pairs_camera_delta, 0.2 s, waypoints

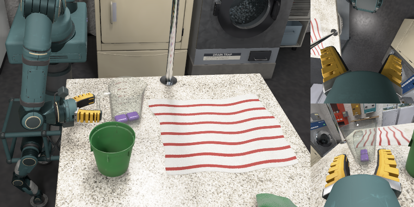R -193 11 1194, 92 -13 38, 37 59 -71, 63. L -64 -613 1396, -6 78 62, -13 -62 77, 87. Camera 848, 6 -78 -62

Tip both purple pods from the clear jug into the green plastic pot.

R: position x=+7 y=+0 z=+2 rotation rx=-0.1 ry=-0.1 rz=+0.0 grip=-1 | L: position x=+0 y=+0 z=+0 grip=+1
